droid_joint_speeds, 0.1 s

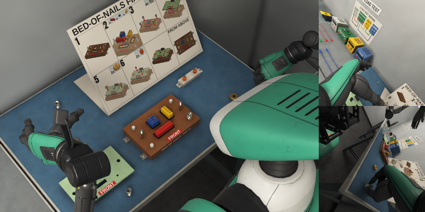R joints 99 123 -104 123 125 -55 -107, 325 -414 24, 45 -5 -89, 16 99 3, 4, tips 15 32 124, 16 57 126, 7 44 67, -10 41 59, -21 40 54. L joints 55 32 9 135 44 -115 105, 466 246 359, 63 -67 -40, -64 -73 23, 96, tips 15 12 123, 21 -106 124, 4 -106 125, -13 -107 122, -28 -104 102. Torso joints 236. Camera -102 498 1156, 42 -43 -80, -73 -68 -1

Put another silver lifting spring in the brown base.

[0.01, -0.29, 0.28, 0.09, 0.01, -0.13, 0.29, 1.00, 0.000, 0.000, 0.000, 0.000, 0.000, 0.000, 0.000, 0.001, -0.014, 0.000, 0.000, 0.000, -0.002, 0.004, -0.012, 0.00, 0.00, -0.02, -0.01, -0.01, 0.01, 0.00, 0.00, 0.000, 0.000, 0.000, 0.000, 0.000, 0.000, 0.000, 0.000, 0.000, 0.000, 0.000, 0.000, 0.000, 0.000, 0.000, 0.000]
